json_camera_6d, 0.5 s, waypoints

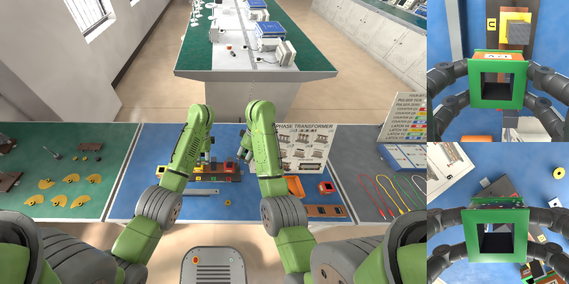R 153 57 725, 0 61 80, -56 66 -50, 45, tips 18 -32 134, 18 29 130, -18 29 130, -18 -32 131. L -44 66 750, 0 62 79, 0 -79 62, 45, tips 18 30 146, 18 -31 146, -18 -31 146, -18 30 146. Base. Head 0 52. Camera 1676, 0 -61 -79
{"right": {"position": [0.153, 0.057, 0.725], "rotation": [0.830, 0.445, -0.336, -0.557, 0.659, -0.505], "gripper": 0.045, "thumb": [0.018, -0.032, 0.134], "index": [0.018, 0.029, 0.130], "middle": [-0.018, 0.029, 0.130], "ring": [-0.018, -0.032, 0.131]}, "left": {"position": [-0.044, 0.066, 0.750], "rotation": [-1.000, -0.007, -0.001, 0.005, -0.786, 0.619], "gripper": 0.045, "thumb": [0.018, 0.030, 0.146], "index": [0.018, -0.031, 0.146], "middle": [-0.018, -0.031, 0.146], "ring": [-0.018, 0.030, 0.146]}, "base": [0.000, 0.000, 0.000], "head": [0.000, 0.909]}

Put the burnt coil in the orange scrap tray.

{"right": {"position": [0.250, 0.092, 0.734], "rotation": [0.562, 0.656, -0.503, -0.827, 0.448, -0.340], "gripper": 0.030, "thumb": [0.018, -0.020, 0.130], "index": [0.018, 0.010, 0.122], "middle": [-0.018, 0.012, 0.123], "ring": [-0.018, -0.011, 0.122]}, "left": {"position": [0.004, 0.059, 0.787], "rotation": [-1.000, -0.002, 0.005, 0.005, -0.792, 0.611], "gripper": 0.030, "thumb": [0.018, 0.009, 0.139], "index": [0.018, -0.001, 0.136], "middle": [-0.018, -0.001, 0.136], "ring": [-0.018, 0.001, 0.137]}, "base": [0.000, 0.000, 0.000], "head": [0.000, 0.909]}
